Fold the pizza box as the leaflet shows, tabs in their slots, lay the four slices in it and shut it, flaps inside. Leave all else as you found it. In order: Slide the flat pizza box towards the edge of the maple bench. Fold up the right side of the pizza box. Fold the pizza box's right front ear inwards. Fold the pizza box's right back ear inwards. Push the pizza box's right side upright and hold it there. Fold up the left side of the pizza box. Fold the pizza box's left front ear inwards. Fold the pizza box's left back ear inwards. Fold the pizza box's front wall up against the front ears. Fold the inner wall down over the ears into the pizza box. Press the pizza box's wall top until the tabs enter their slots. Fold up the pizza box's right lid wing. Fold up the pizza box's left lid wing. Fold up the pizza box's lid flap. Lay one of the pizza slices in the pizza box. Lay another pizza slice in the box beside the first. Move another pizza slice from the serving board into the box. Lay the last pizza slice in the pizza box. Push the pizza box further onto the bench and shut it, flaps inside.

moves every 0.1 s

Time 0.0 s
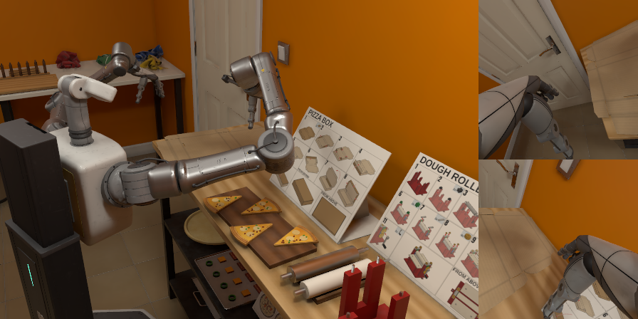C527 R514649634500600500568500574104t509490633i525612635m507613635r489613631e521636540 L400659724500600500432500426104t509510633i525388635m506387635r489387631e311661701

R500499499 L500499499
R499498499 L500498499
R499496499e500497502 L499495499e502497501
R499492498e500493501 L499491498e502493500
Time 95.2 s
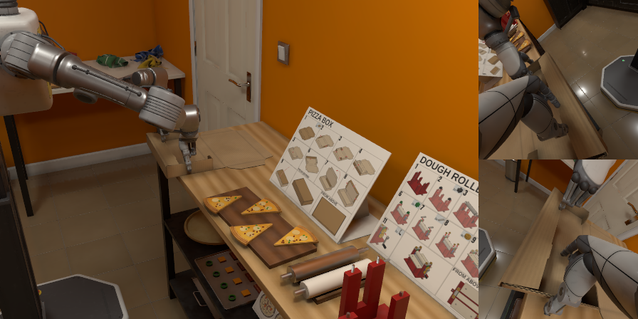C527 R446696640505599484484516597071t509494633i516615633m506547580r489543571e443607545 L416684682491597522459476588024t514476634i516420636m507453580r489456571e334649723

L498507503488500495500
R498515494491500499500 L498507503487500495500
R498509494492500499500 L498507502487500495500i500493501
R498503495493500500500 L498506502489500495500i500495501
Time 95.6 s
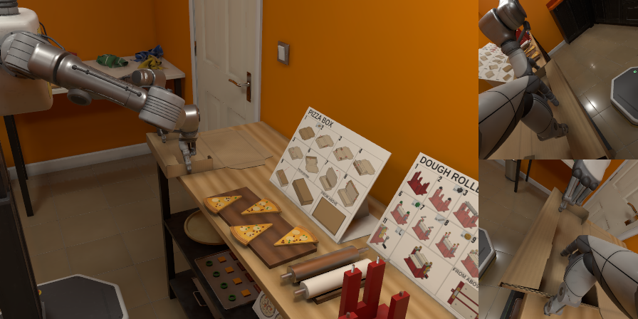C527 R446696640505599484484517597071t509494633i516615633m506547580r489543571e443607544 L415686683498600504458496591027t514476634i515415636m507453580r489456571e326651723

R498497496494500500500 L499504501494500497500i501498501
R498490496496500500500 Li501501500
R499480496t500499501i501498500 Lt500501500i501509499
R499472497t499497500i498506498 Li501509499
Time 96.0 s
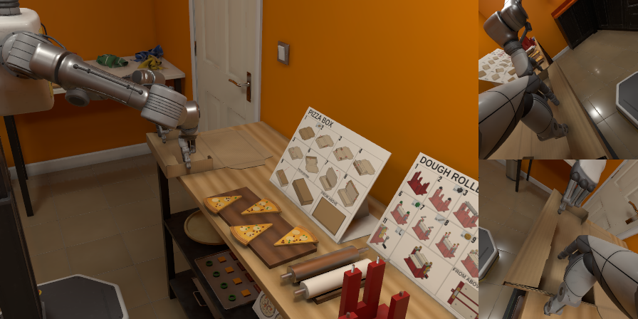C527 R446692639504598481485519597065t509494633i520603637m506547580r489543571e444604543 L416686683501600499458501591027t514477634i516415636m507453580r489456571e324652723

R493469496499500500500t499496500i497508497e505478495 L498503499i500507499
R484471494i497509497
R468480492
R453488491 L498503499499500500500
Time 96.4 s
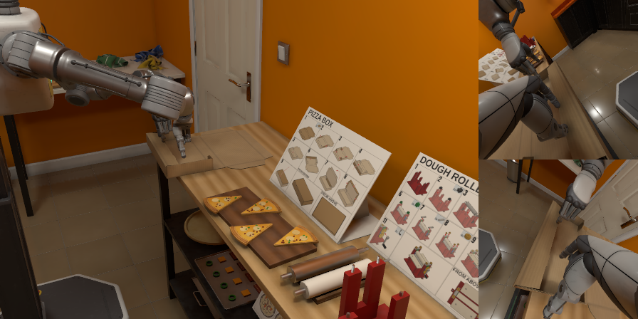C527 R439680637505598481485520597072t509490633i517609635m506547580r489543571e445597539 L416687683501600499458501591024t514477634i516421636m507453580r489456571e323652723

R446493491
R447495493501499500500i500503499
R451500499505499498500
R457503505510499496500 Lt500499500
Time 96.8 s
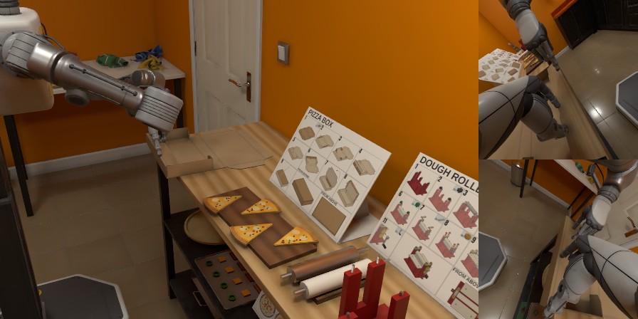C527 R418678634506598484484517597073t509489633i516610635m506547580r489543571e441605535 L416687683501600499458502591024t514477634i516422636m507453580r489456571e323652723

R469506512514498495500
R480508516516497494500
R485510517517497493500
R487511518518498493500
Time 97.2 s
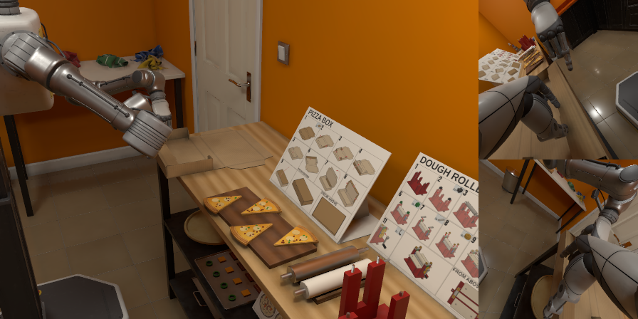C527 R409681641514599505482498598073t509489633i516610635m506547580r489543571e433622531 L416687683501600499458502591024t514477634i516422636m507453580r489456571e323652723

R487511518518498492500
R487511518518497492500
R487512518518497492500
R488512518518497492500
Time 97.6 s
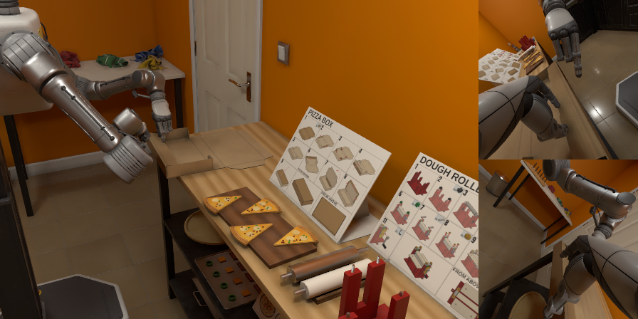C527 R404685650523593530477475594073t509489633i516610635m506547580r489543571e418638527 L416687683501600499458502591024t514477634i516422636m507453580r489456571e324652723

R488512518518498492500 Lt500499500
R489511516517498493500
R492508509511499495500
hold
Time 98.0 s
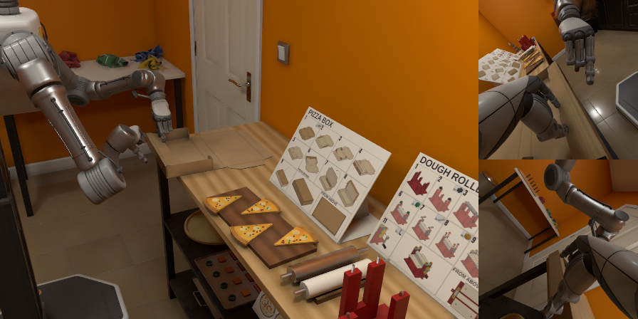C527 R400688657530582549472458586073t509489633i516610635m506547580r489543571e401652524 L416687683501600499458502591024t514477634i516422636m507453580r489456571e324652723

hold
hold
Rt500501500
Rt502516504i501507498m500500508r500500502
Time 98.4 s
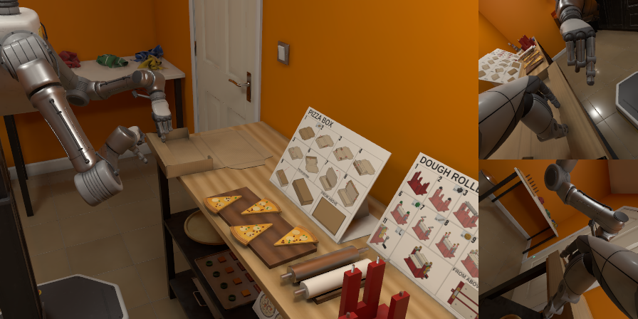C527 R400689657530581550472458586073t509490633i516610635m506547580r489543571e399652524 L416687683501600499458502591024t514477634i516422636m507453580r489456571e324652723

Rt507547505i505526488m498515538r499500520
Rt514582492i509536479m497564555r496532553
Rt518594470i511537472m498610526r493589548
Rt515572464i508522480m500598496r493609513 Lt500499500
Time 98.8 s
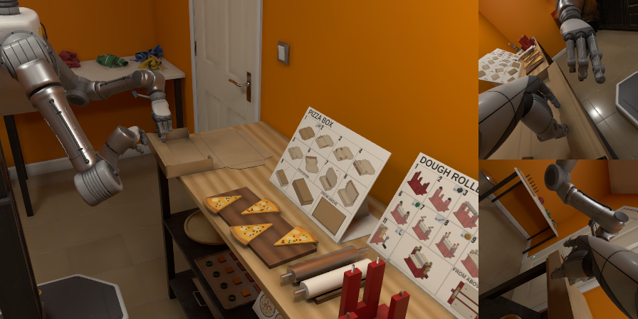C527 R400689657530581550472458586046t518549635i523640620m503581632r488554611e399653524 L416687683501600499458502591024t514477634i516422636m507453580r489456571e324652723

Rt509540471i504510489r495583480
Ri501502498m501513490
Rt500501497i496487513m500492506r500507494
Rt497485501i490454531m499448520r501477515
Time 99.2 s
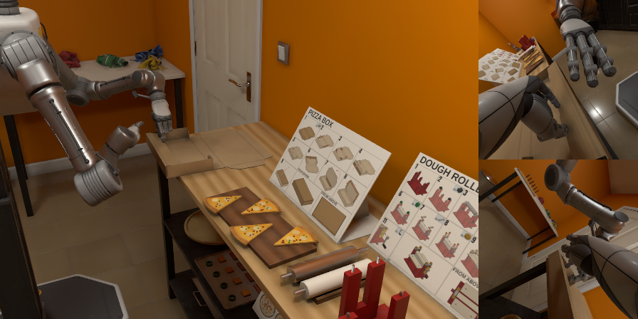C527 R400689657530581550472458586035t530604602i528653607m504657618r481655606e399653524 L416687683501600499458502591024t514477634i516422636m507453580r489456571e324652723

Rt495465496i489420531m500402498r505420519
Rt493450486i494414516m502404464r507394480
Rt495460485i500438501m504442446r507418451
Rt498477485
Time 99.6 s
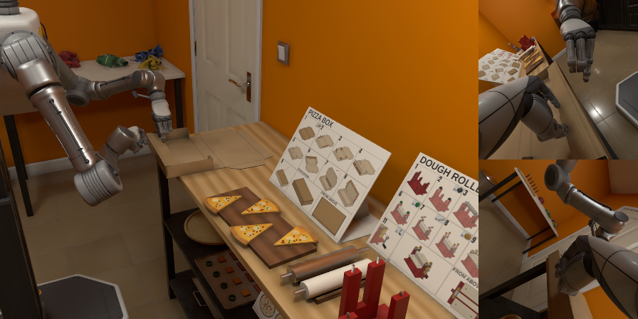C527 R400689657530581550472458586000t523556594i517565638m506550596r488548597e399653524 L416687683501600499458502591023t514477634i516422636m507453580r489456571e324652723

Rt500495492i501489497
Rt500498497m500499496r500499493
R499500504t500498499i500499500r500500494
R497503520
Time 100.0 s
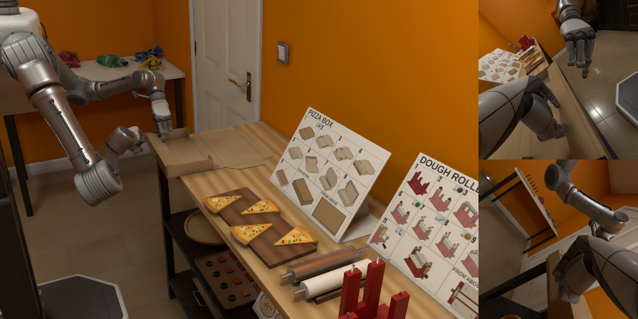C527 R400689657530581550472458586000t523550587i518553635m507547581r489543575e399653525 L416687683501600499458502591023t514477634i516422636m507453580r489456571e324652723

R495505535500499500500i500498500m500500499e508509537
R495506542 Lt500498501
R498505538
R504504526
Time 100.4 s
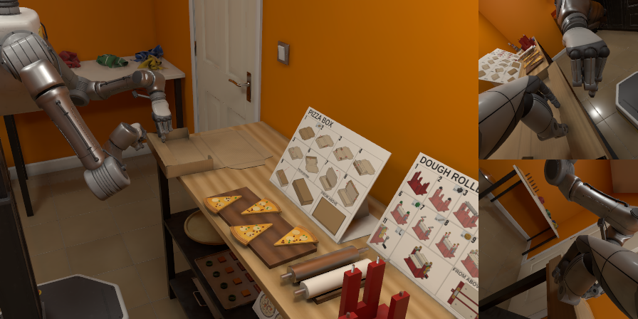C527 R398691673530581550471458586000t522548587i519551634m507547580r489543571e401657540 L416687683501600499458502591023t514476635i516422636m507453580r489456571e324652723

R511503513 L499502499t500499500
R513502505 L500507499498500503500
R510501503 L501512499497500506500
R506502502 L500516499496500508500t500500499
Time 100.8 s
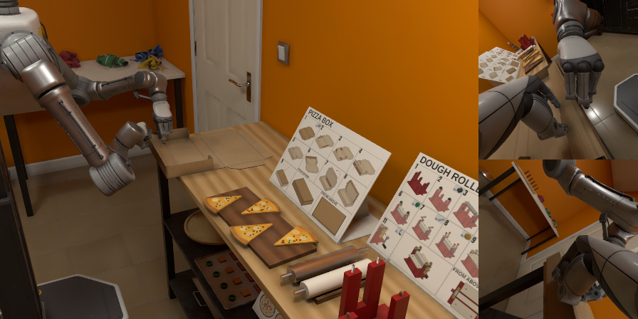C527 R403692677530581550471458586000t522548587i519550634m507547580r489543571e403656544 L416689683497600497458502591023t514476635i516422636m507453580r489456571e325651723

R503505500 L498518499496500508500
R501506500 L495518498497500507500
R501507500 L493516497497500507500
R502507500 L491515496497500506500t500501500e501505493
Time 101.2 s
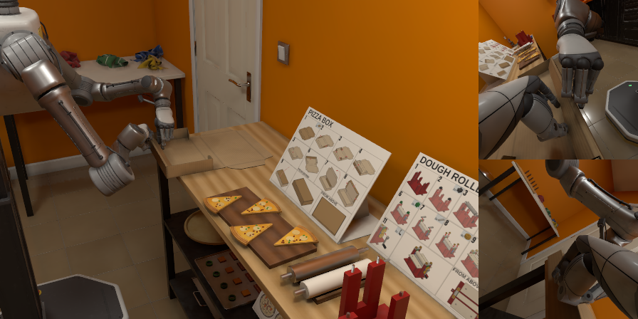C527 R403695677530581550471458586000t522548587i519550634m507547580r489543571e402657545 L415695683486599492458501591022t514475634i516422636m507453580r489456571e328651722

R503507500i499503501 L490513496497500505500
R504506501 L489509496498500503500
R505504501i499504501 L488504495499500502500t500501501
R507503501i499505502 L486504494499500502500
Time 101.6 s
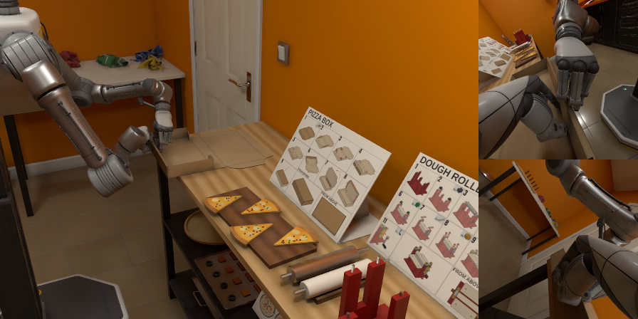C527 R403697678529581551471457586000t522547587i519548633m507547580r489543571e401658545 L412697682482598490458501591023t514476634i516422635m507453580r489456571e328652720

R509502502 L485504494
R511502502i499506502 L484504494
R513503502499501498500i498509503 L484504494t500502500
L486504494i502502500
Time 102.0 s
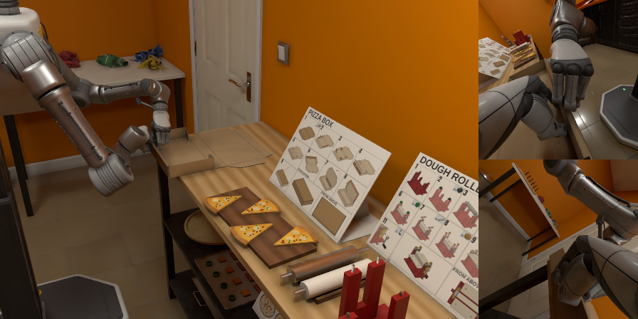C527 R403697678528582550471457586000t522547587i520544631m507547580r489543571e402657546 L410697681482598491458501591022t514475634i515420636m507453580r489456571e325653721

Ri497512504 L488504495i502503500
Ri497513505 Lt499504501
Ri497514505 Li503504500
Ri497514505 Lt499505501i503505499
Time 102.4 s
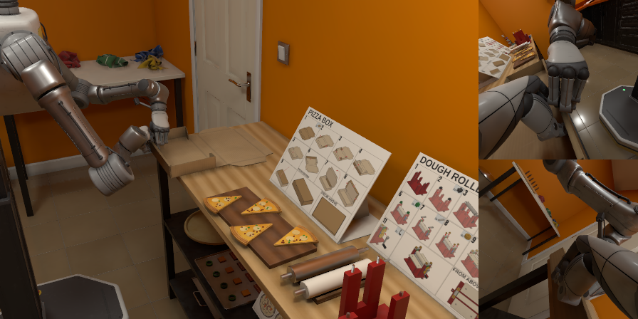C527 R404697678529582550471458586000t522548587i520545631m507547580r489543571e402657546 L409697680482598490457501590023t514475634i515420636m507453580r489456571e325653721

Ri497515505 Li503505499
Ri497516505 Li503506499
R512502501 L491503496t499505501
R512502502i496517505 L490503496i504506500
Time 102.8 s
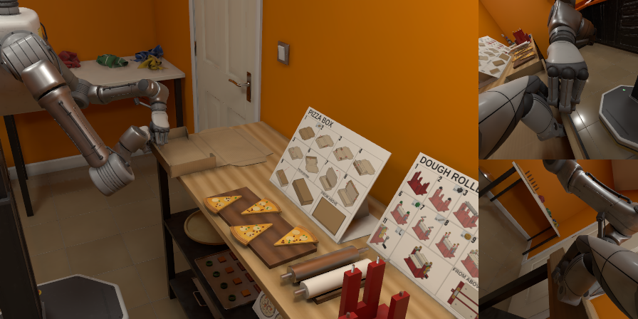C527 R404697678528582550471458586000t522548587i520547632m507547580r489543571e403657546 L409697680482598491457500590023t514476634i515421635m507453580r489456571e325653720

R512501502i496517505
Ri496519506 Lt499505500
R511501501 L490504496i504506499
hold
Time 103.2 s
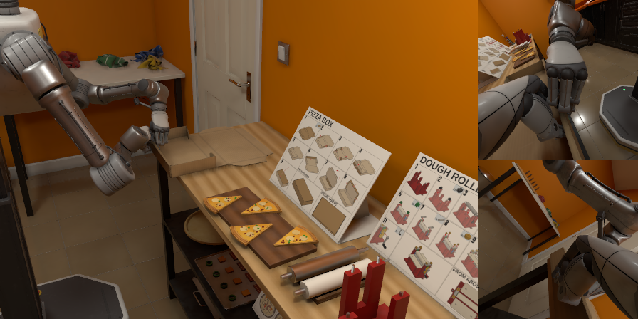C527 R404697678528582550471458586000t522548587i519548633m507547580r489543571e403657546 L409697680482598491457501590024t514478634i515422635m507453580r489456571e324653721

Ri496516505
Ri496514504 Li505505500
R510501502i496513504 L491503496t500503501
R506501500i497512504 L496503498
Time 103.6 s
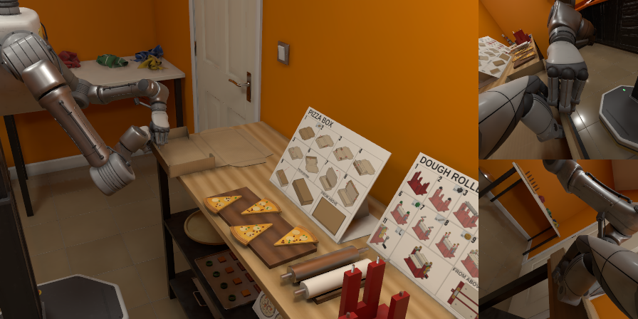C527 R404697678528582550471458586000t522548587i519548633m507547580r489543571e403657546 L409697680482598490457501590024t514478634i516422635m507453580r489456571e324653721

R501499497 L501503501t499502501
R493489495i497510503 L507500503499501500500
R488478495 L511494504499501498500t500501500i502503499
R490471496500501500500i499500500 L510483504500501497500i500501500
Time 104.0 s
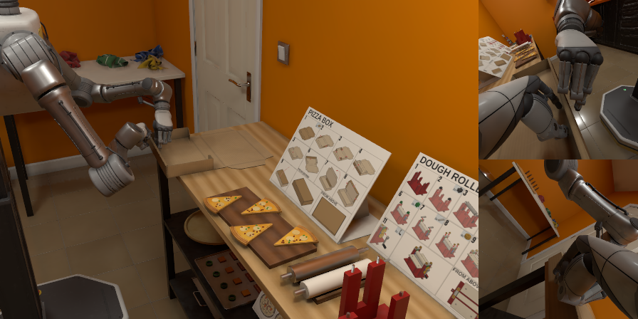C527 R402693677530581550471458586000t522548587i517558636m507547580r489543571e403657544 L412697682481598490458501591024t514479635i520427635m507453580r489456571e328652721

R495470497501503501500i500496499 L507472504501500496500t500498499i497497500
R500475497503508504500i501495499 L505467507502500494500t500497500i496496501
R503483498504513507500i501494498 L506470514503500494500
R504489498505515508500e469518500 L508478529505500494500t500498500
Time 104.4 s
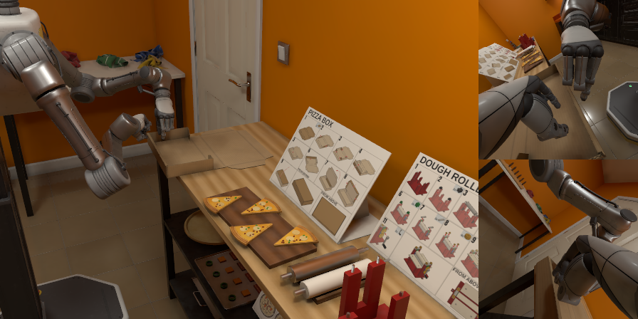C527 R402683676530582549486453587000t522548587i518552635m507547580r489543571e400658543 L416684687490599494458501591023t514477635i516423636m507453580r489456571e329649725

R505493498505516507500e464519502 L511486542506500494500
R506496498505517507500 L512490549506501493500
R506496498505517507500 L511492545505501494500
R506496498505516507500 L506494528503500496500
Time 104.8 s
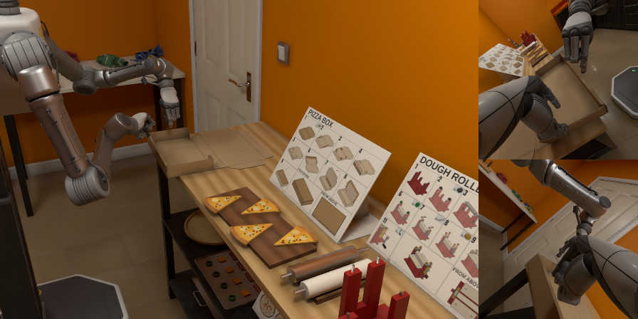C527 R405681675532582547511447584000t522548587i519552634m507547580r489543571e384666544 L421680706498600502458498591022t514476634i516423636m507453580r489456571e329642732

R505496497504515507500
R503497497503509504500 L499499499
R501498498501504501500 L499499498501500500500
R500500499 L500499498
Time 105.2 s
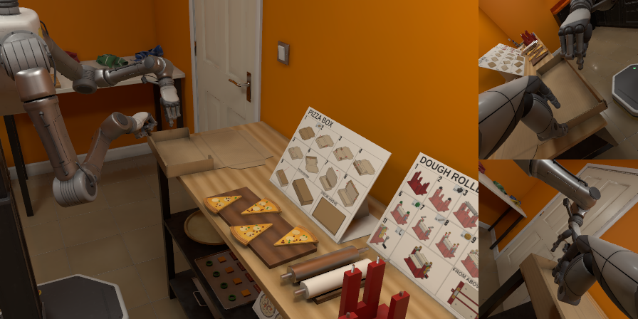C527 R406680675533583546523446581000t522548587i519552634m507547580r489543571e374669546 L421680707499600502458497591022t514476634i516423636m507453580r489456571e329641733

hold
hold
hold
L498499498
R498498498 L498498497
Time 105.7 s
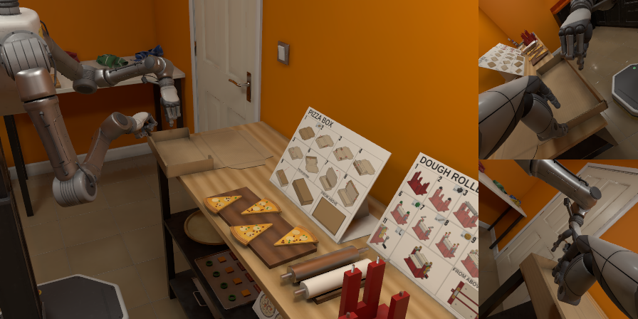C527 R406680675533583546523446581000t522548587i519552634m507547580r489543571e374669546 L421680707499600503458497591022t514476634i516423636m507453580r489456571e329641733

hold
hold
hold
R503505502 L500519500t500497500i500504500e500507492
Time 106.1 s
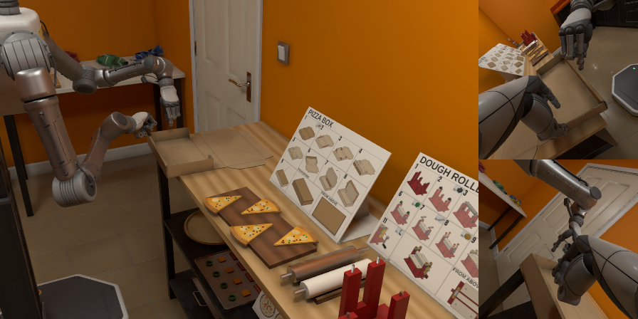C527 R406680674533583546523446581000t522548587i519552634m507547580r489543571e373669546 L421679707499600503458497591022t514476634i516423636m507453580r489456571e328642733

R506509504500501500500 L501537501500501499500i500505499e500512487
R505509503 L501540501t501491499i501511498m500500498r500500498
R502506501 L501529501500501499500t500498500i500501500m499500500r500500501
R500504499 L499521500r500500501
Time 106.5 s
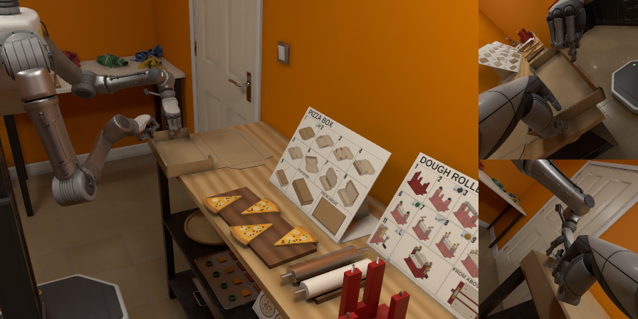C527 R408683676533583545524446581000t522548587i519552634m507547580r489543571e372670548 L422694707499600502459498591012t515470634i517431635m507453579r489456570e328646729

R499504498 L499515499m500500501r500500501
R499504498 L499513498
R500505499 L499513499
R500507500 L498513500i499497500
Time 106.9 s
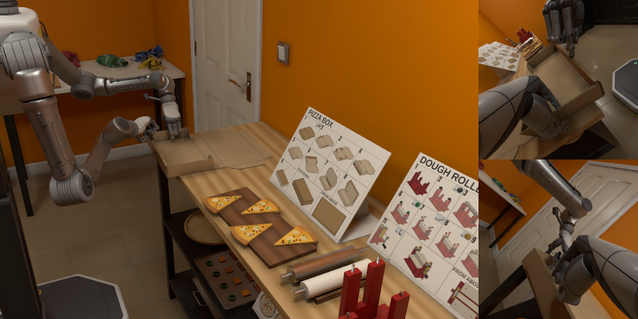C527 R407685676533582546524446580000t522548587i519552634m507547580r489543571e371670548 L422698707501600501460499591014t515472634i517430634m507453580r489456571e328647727

R501510500 Li499495501
R501510501 L498512502i499494502
R501513501i500503501 Li499493502
R501517501 Li499492503
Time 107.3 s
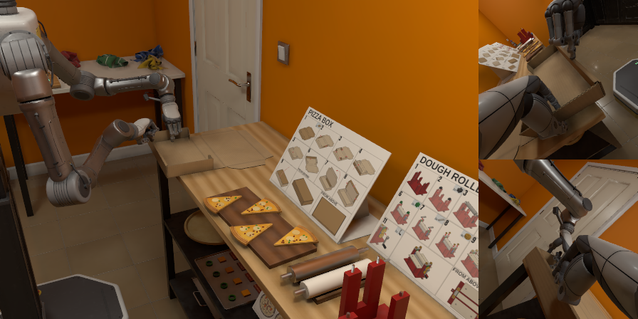C527 R407687675534582547524445580000t522548587i518554635m507547580r489543571e369670548 L422698706501600501460500591014t515472634i517431634m507453580r489456571e329647727

R502520502498501502500i500502501 Li499491503
R504519504496501508500 Li499489503
R507518506493501514500e531495506 Li499488503
R509517507491501517500i501494498 Li499487503
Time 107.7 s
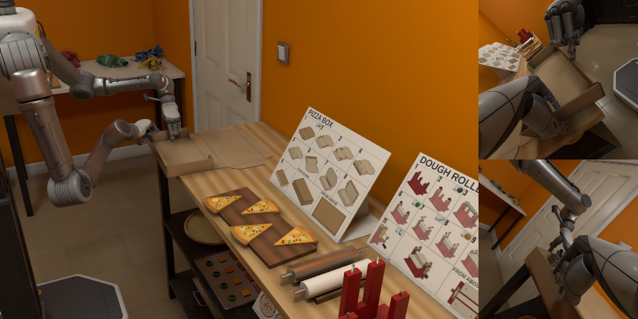C527 R407687675527585546529448580000t522548587i518557636m507547580r489543571e374669547 L422698706502600501459499591014t515472634i516431634m507453580r489456571e329647727

R508518506489501518500i501493498 Li499487503
R508519506489501518500i501493498 Li499486503
R507520505489500518500 Li499485503
R507520504489500518500i501494498 Li499485503
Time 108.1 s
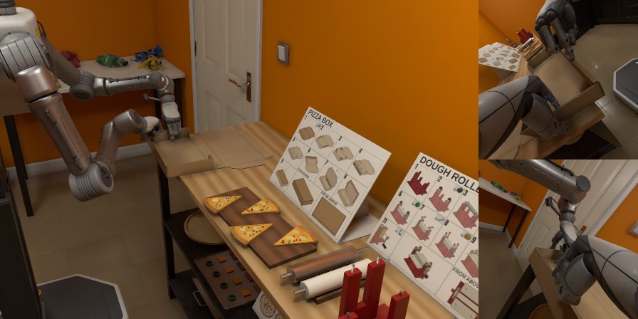C527 R408686676506593537539464585000t522548587i519552634m507547580r489543571e388665551 L422697707501600501459500591015t515472634i516430635m507453580r489456571e329647727

R506521502489501518500 Li499484502
R505521501489501518500
R504522500490501516500 Li499483502
R503521499492501511500i500498499 Li498483502
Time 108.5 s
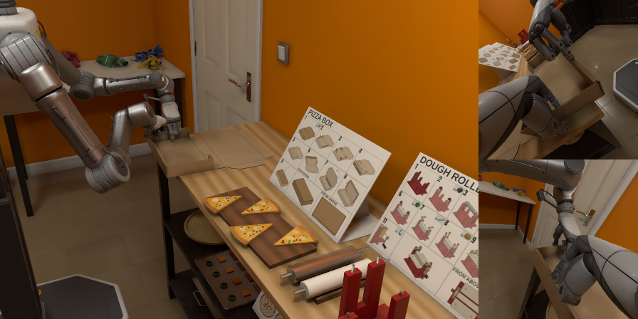C527 R410687677483595528546482587000t522547587i519547633m507547580r489543571e399660556 L422698707501600501459500591015t515472634i517428635m507453580r489456571e328647727

Ri500501500
Ri499500500 Li498483502
Ri499504501 L499513500502500502500i498483502
Li498482502
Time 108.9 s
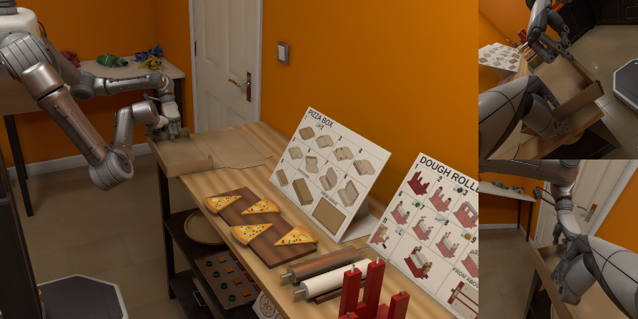C527 R410687678479594526547486587000t522547587i520546632m507547580r489543571e400660557 L422698707501600501460500592016t515472634i517428635m507453580r489456571e329647728

Ri499503501
Ri499503501
R500514497
R500508497 Li497481502
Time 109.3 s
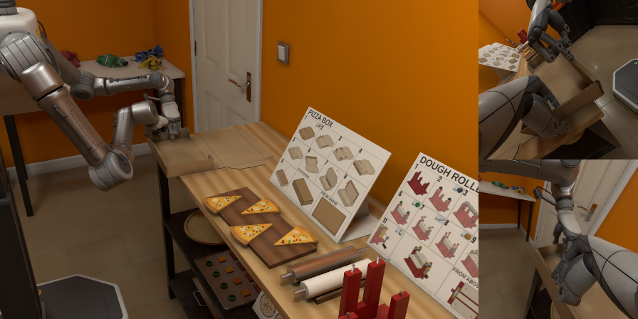C527 R410687677479594525547487587000t522547587i519548633m507547580r489543571e400660556 L422698707501600501460500592016t515472634i517428635m507453580r489456571e329647728

R501502498
R503494499i499503501 L499512499m499501500
R508482501i499505502 L499505499
R515471505500499500500i499504501e523485507 L499499499t500498500i498490502m500501500
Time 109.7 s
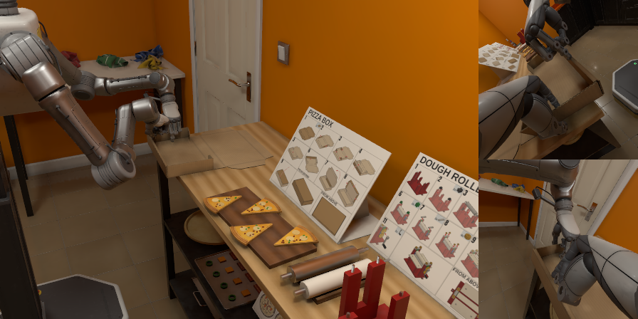C527 R411684677479595524547489587000t522547587i519549634m507547580r489543571e402659557 L421697707500600501460499592016t515472634i516427635m506453581r489456571e328647728

R527470508501496500500i500502501 L499498499501501501500t501495500i500502501
R538474509502493501500 Lt501495500i501511499m500500499
R547485509502489503500 L499499499500502500500t501495500i501513499
R550494509503487504500 L498499498499502499500t501496500i501510499
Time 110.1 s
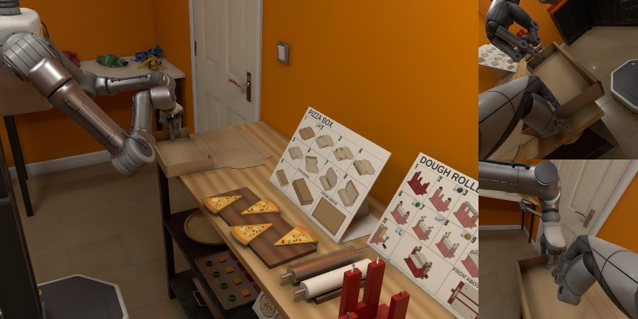C527 R426674682475594523539488592000t522548587i519551634m507547580r489543571e418647561 L422697707500600501461499592010t516467634i516429636m506453580r489456571e329646728

R553499508504486504500 L499499499499502499500t501496500i501507499
R554500508505486503500 L499500500499502500500t501496500i501507500
R555503509505487503500 L500499500499503500500t500501500i500505500
R551509508504488503500 Li500505500
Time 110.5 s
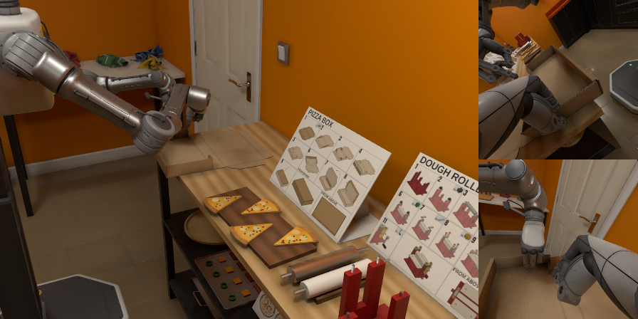C527 R448674686466591522520485597000t522548587i519551634m507547580r489543571e432631567 L422697708500600499465501594003t516464635i517438636m506453580r489456571e329646729

R535524506503491502500 L499500499499502499500i501506500
R516537503502495501500 L499500499499502499500i501506500
R504529500 L499500499499502499500t500496499i500503499
R500511498 L499499499499502500500t501488497i501510496m500500498r500500498
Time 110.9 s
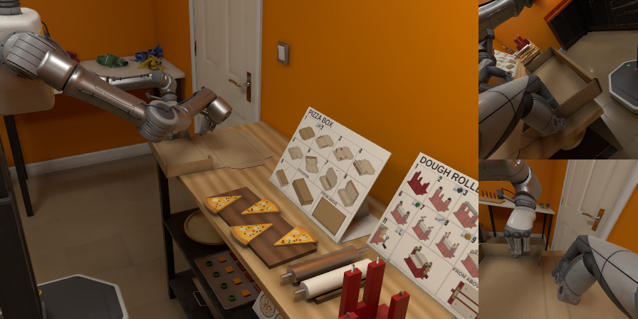C527 R457686688461590521512482598000t522548587i519551634m507547580r489543571e431629579 L422697708501600498467502595001t516465634i518444636m506453580r489456571e329645729

Lt502480494i503516492m501500496r500500497
Lt503475491i504518490r500500497
Lt502475491i503517491m500500497r500500497
Lt502476491m500500497r500500497
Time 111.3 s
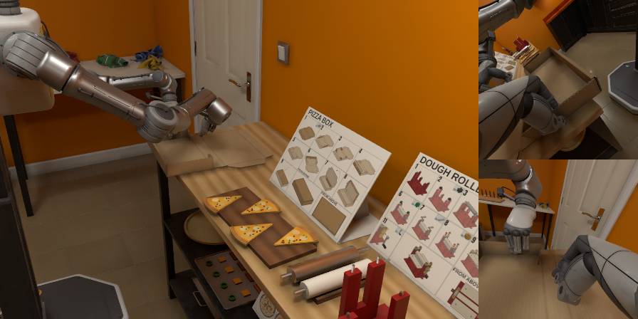C527 R458686688462590521512482598000t522548587i519551634m507547580r489543571e431629579 L422697708501600498468503595000t517462634i519448634m507452577r489456568e330645729

R498503499 Lt502477492m500500497r500500497
R498518499 Lt502477492m500500497r500500497
R497533499 Lt502478492m500500497r500499497
R497531499 Lt502478492m500500497r500499497
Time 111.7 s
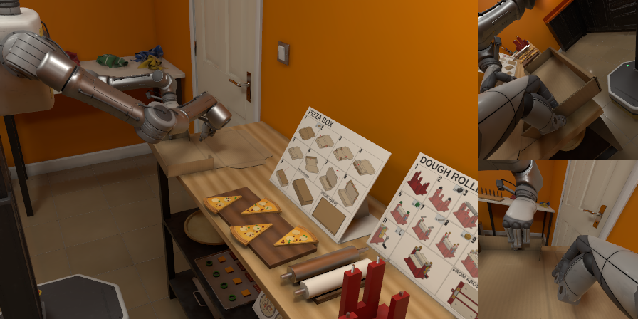C527 R457691688461590521512482598000t522548587i519551634m507547580r489543571e429631582 L422697708501600498468502595000t517461634i519448634m507450575r489456565e330645729

R498520499 Lt502478492m500500497r500499497
R499512499 Lt502478492m500500497
R499511498 L500497499t502479492m500500497r500499498
R498512497 L502490500498501503500t502479492i503520490
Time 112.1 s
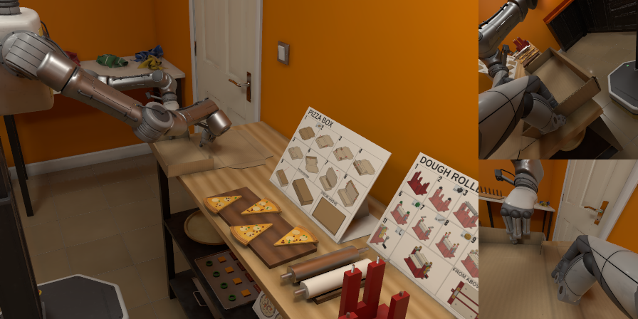C527 R457698689462590522512481597000t522548587i519549634m507547580r489543571e427632586 L422697708501600498468503595000t517460634i519447635m507450571r489455561e330645729

Ri499504501 L505483502497501507500t502479492m500501498r500498499
L509479503496501509500t502479492m500501498
L512478504496501509500t502479492i503520490
Ri498506502 L514478505496501509500t502479492
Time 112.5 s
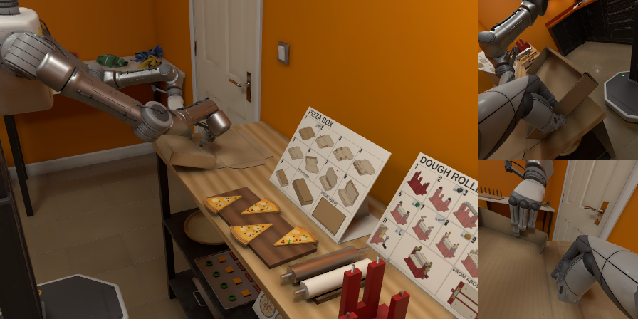C527 R457698689462590522512481597000t522548587i519548633m507547580r489543571e427632586 L424690709490599492469505595000t517460634i519447635m507451568r489453560e339640730

Ri498507502 L516480506497501508500t502479492
L519482507497501508500t502479492
Ri498508503 L521484508496501508500t502479492
Ri497510503 L522487508496501508500t502479492
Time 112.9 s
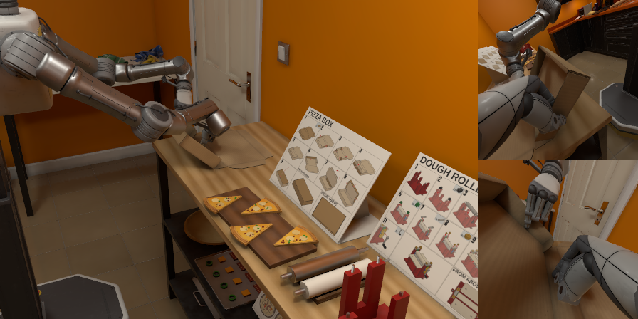C527 R457698689462590522512481597000t522548587i519549633m507547580r489543571e427632586 L430683711478597486470507595000t517460634i518447635m507451568r489453560e353631729

Ri498506502 L521489508497501508500t502479492
L514493505t502479492
L506497501t502479492
L495500497502500496500t502478492i504519491
